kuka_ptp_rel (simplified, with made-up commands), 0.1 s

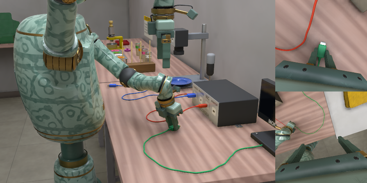R joints -6 133 24 113 164 -100 64, 350 -322 370, 0 0 -100, 0 -100 0, 110. L joints 48 -7 -65 79 72 -136 150, 434 -44 16, 25 18 -95, 57 -82 0, 24. Torso joints 465. Base. Camera 213 -1271 591, 6 95 -32, 100 -7 -2

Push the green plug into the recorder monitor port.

L: PTP_REL {A1 0.13, A2 0.08, A3 0.12, A4 0.29, A5 0.33, A6 -0.32, A7 -0.30}
L: GRIP(0.4)
